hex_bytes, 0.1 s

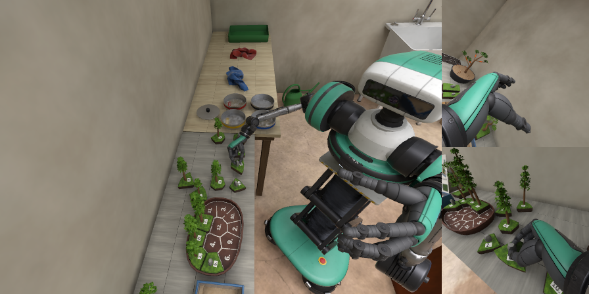R 36 920 721, 8 76 -64, -99 1 -12, 5, tips 15 32 124, 16 60 125, 7 44 64, -10 41 57, -21 41 52. L 177 320 167, -95 2 32, 32 13 94, 96, tips 15 12 123, 21 -106 124, 4 -106 125, -13 -107 122, -28 -104 102. Base. Camera 1001, -4 74 67, 100 5 0

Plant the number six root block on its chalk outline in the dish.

91C83680685B7FD791FFF800800800800800800800800800800800800800800800800800800800800800000800800800800800800800800800800800800800800800800800800
